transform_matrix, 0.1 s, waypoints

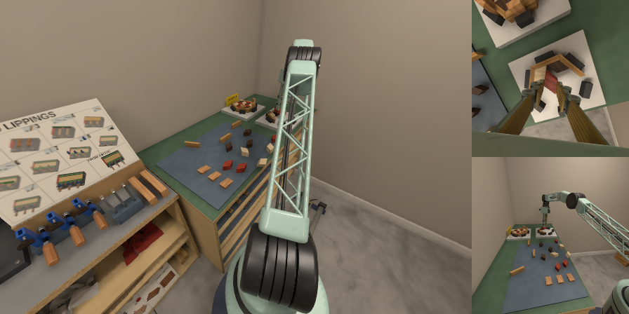R 461 -941 121, 6 11 -99, -49 -86 -12, 35. Base. Head -52 41. Camera 32 144 601, 47 -59 -66, -79 -62 0
matrix: 0.867 -0.494 0.062 0.461 -0.498 -0.861 0.107 -0.941 0.001 -0.124 -0.992 0.121; gripper: 0.035
base: 0.000 0.000 0.000
head: -0.905 0.716

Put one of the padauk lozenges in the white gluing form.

matrix: 0.866 -0.496 0.062 0.462 -0.500 -0.860 0.104 -0.944 0.001 -0.121 -0.993 0.104; gripper: 0.030
head: -0.893 0.723
